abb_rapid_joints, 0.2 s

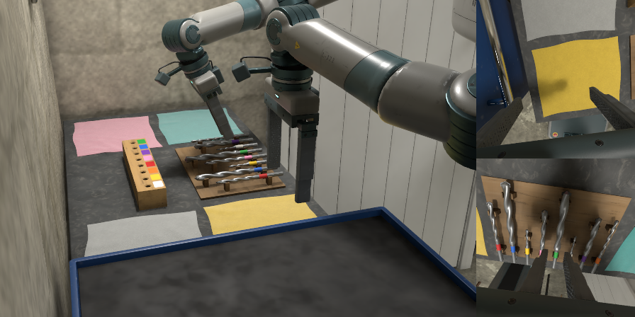R joints 67 14 -77 60 79 -104 31, 634 -120 891, -36 -9 -93, 25 -97 0, 30. L joints 54 47 -60 115 68 -101 74, 535 263 953, 1 0 -100, 25 -97 0, 128. Torso joints 816. Camera 656 1120 1378, -4 -91 -41, -100 4 -1
T_ROB_R: MoveAbsJ [67.3,14.0,-77.0,60.2,78.7,-103.7,31.2], vmax, fine, tool0;
T_ROB_R: g_MoveTo 29.9;
T_ROB_L: MoveAbsJ [53.8,47.0,-60.1,115.0,68.3,-100.9,73.7], vmax, fine, tool0;
T_ROB_L: g_MoveTo 128.0;
Set_torso [815.9];

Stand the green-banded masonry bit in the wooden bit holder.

T_ROB_R: MoveAbsJ [67.4,13.2,-77.1,59.0,78.3,-103.8,30.6], vmax, fine, tool0;
T_ROB_R: g_MoveTo 26.9;
T_ROB_L: MoveAbsJ [53.7,47.2,-60.0,115.2,68.7,-101.0,73.8], vmax, fine, tool0;
